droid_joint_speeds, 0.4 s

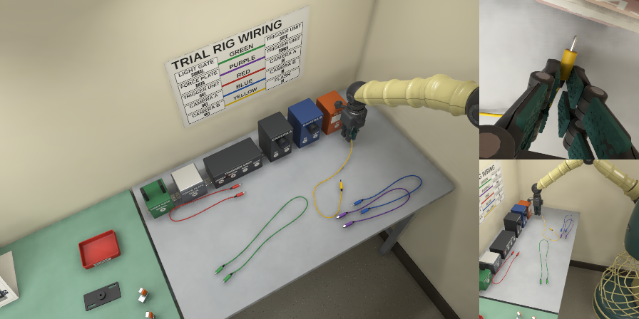R joints 124 9 0 75 -7 -49 4, 897 -337 58, -2 0 -100, -13 -99 0, 10. Torso joints 580. Base. Camera 360 460 1264, 49 -26 -83, -57 -82 -7

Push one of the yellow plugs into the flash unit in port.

[-0.07, -0.01, 0.01, -0.12, 0.01, -0.05, 0.00, 1.00, 0.000, 0.000, 0.000, 0.000]
